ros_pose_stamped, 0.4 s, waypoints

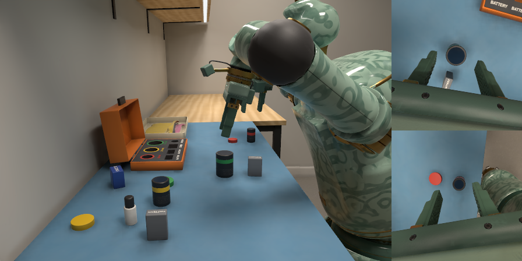R 373 -179 905, 9 -24 -97, -95 -32 -1, 52. L 468 134 908, 27 3 -96, 7 -100 -1, 65. Base. Camera 467 864 1087, 10 -96 -24, -99 -10 -3
right_pose: {position: {x: 0.3734, y: -0.1791, z: 0.9051}, orientation: {x: 0.806, y: -0.577, z: 0.107, w: 0.073}}
right_gripper: {position: 0.0515}
left_pose: {position: {x: 0.4676, y: 0.1336, z: 0.9076}, orientation: {x: -0.990, y: -0.033, z: -0.135, w: 0.009}}
left_gripper: {position: 0.0647}
base: {forward: 0.0000, left: 0.0000, turn_left: 0.000}

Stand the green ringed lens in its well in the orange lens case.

right_pose: {position: {x: 0.3729, y: -0.1812, z: 0.8666}, orientation: {x: 0.650, y: -0.745, z: 0.102, w: 0.112}}
left_pose: {position: {x: 0.4680, y: 0.1309, z: 0.8758}, orientation: {x: -0.987, y: -0.034, z: -0.158, w: 0.008}}
base: {forward: 0.0000, left: 0.0001, turn_left: 0.000}
